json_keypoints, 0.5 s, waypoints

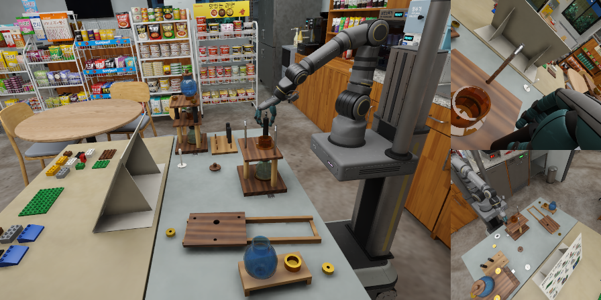R 413 11 219, 0 0 -100, 98 -21 0, 19, tips 12 23 105, 18 53 105, 3 56 105. Base. Camera 649 969 615, -6 -89 -46, -99 10 -5
{"arm": {"points": [412.8, 10.4, 338.9, 393.9, 15.0, 218.9, 432.3, 6.6, 219.0], "thumb": [12.1, 22.7, 104.5], "index": [18.0, 52.9, 105.3], "middle": [3.2, 56.4, 104.8]}, "base": [0.0, 0.0, 0.000]}

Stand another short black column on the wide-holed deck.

{"arm": {"points": [412.5, 10.6, 340.0, 384.8, 17.1, 219.9, 440.8, 5.0, 220.0], "thumb": [13.1, 14.1, 104.5], "index": [18.0, 64.2, 105.3], "middle": [3.2, 65.0, 104.8]}}
